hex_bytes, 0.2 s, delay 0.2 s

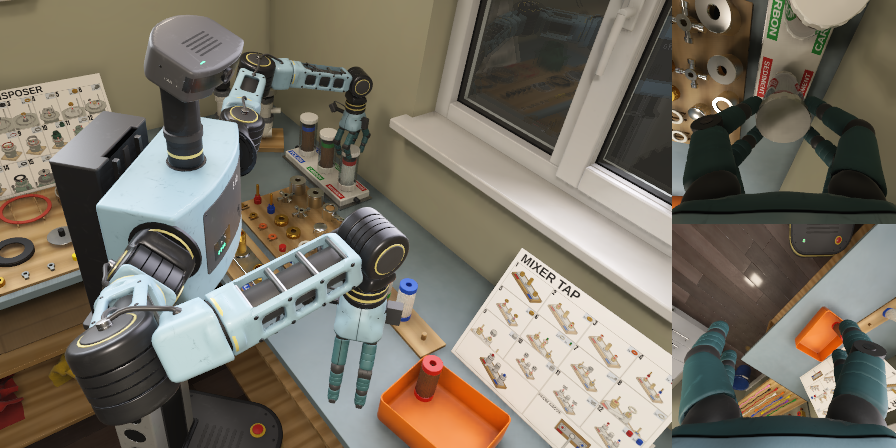R 78 659 511, 0 100 0, 17 0 98, 112, tips 19 -66 131, 19 66 131, -19 66 131, -19 -66 131. L 115 890 1466, 0 100 0, 64 0 77, 42, tips 19 28 130, 19 -30 131, -19 -30 131, -19 28 130. Base. Camera 1061, 5 63 78, 100 -8 0

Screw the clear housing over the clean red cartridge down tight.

8008008008008008000008008008008008008008008008008008008008017F78018077FD5848B18038378028007BE8018007BF801800844801800800800
